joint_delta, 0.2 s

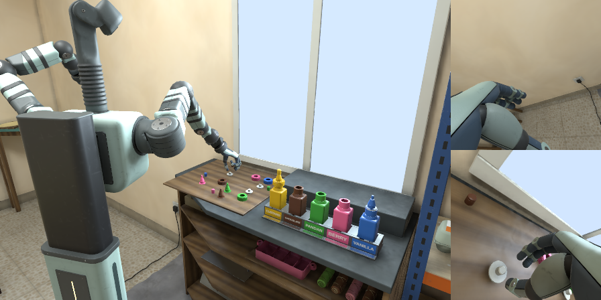R joints 115 -13 -8 83 23 -16 59, 592 -275 52, -1 0 -100, 52 -85 0, 27, tips 12 20 105, 20 59 105, 5 59 106, -9 34 56. L joints 170 53 47 109 81 -17 -35, 441 332 393, 0 0 -100, -99 -17 0, 81, tips 13 10 103, 18 -89 104, 3 -89 105, -11 -90 102. Torso joints 702. Base. Camera -691 -614 593, 91 26 -32, 27 -96 -2

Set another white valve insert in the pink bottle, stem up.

R488500518474522489493501t500499500m500500500r500500500 L501499500500500499500500 B500500500
